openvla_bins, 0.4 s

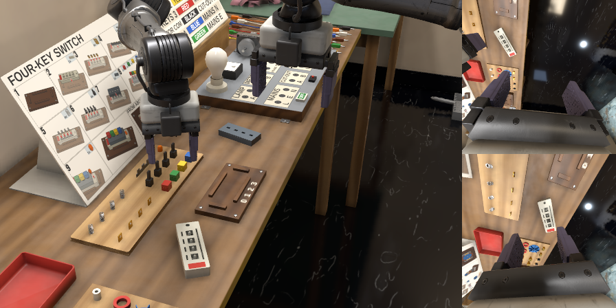R -101 -5 1020, 0 85 53, 99 -6 10, 60. L 93 -96 886, 0 85 53, 94 18 -29, 94. Base. Camera 1528, 0 -85 -53

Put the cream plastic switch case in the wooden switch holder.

149 179 127 128 116 120 163 128 128 128 128 128 128 255 128 128 128
